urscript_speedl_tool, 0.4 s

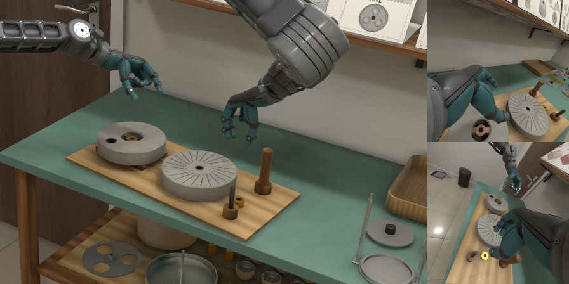R 115 720 1422, -4 100 -5, -65 1 76, 39, tips 15 20 124, 24 74 125, 6 74 125, -10 40 66. L -113 733 1665, 53 68 -50, -69 0 -73, 45, tips 15 -5 125, 15 -88 126, 6 -44 74, -10 -40 66. Base. Camera 927, 4 46 89, 100 -8 0

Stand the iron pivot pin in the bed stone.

speedl(in_tool([0.021, -0.026, 0.168, -0.03, -0.13, -0.16]), a=5) # right
rq_move(149) # right
set_thumb([0.000, 0.000, 0.000]) # right
set_index([0.000, 0.000, 0.000]) # right
set_middle([0.000, 0.000, 0.000]) # right
set_ring([0.000, 0.000, 0.000]) # right
speedl(in_tool([-0.035, -0.016, 0.097, -0.05, 0.10, 0.02]), a=5) # left
rq_move(135) # left
set_thumb([0.000, 0.000, 0.000]) # left
set_index([0.000, 0.000, 0.000]) # left
set_middle([0.000, 0.000, 0.000]) # left
set_ring([0.000, 0.000, 0.000]) # left
set_base([0.000, 0.000, 0.000])
